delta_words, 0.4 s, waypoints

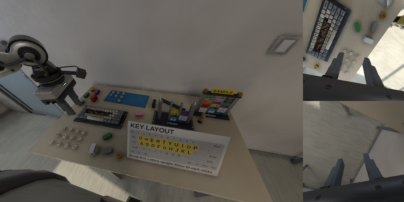R 630 317 151, 0 100 1, -43 -1 90, 44. L -304 298 265, 0 100 0, 10 0 -100, 44. Base. Head 14 45. Camera 557, 0 71 71, 100 0 0

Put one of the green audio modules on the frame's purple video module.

R away 1 L left 1 near 1 B479498568
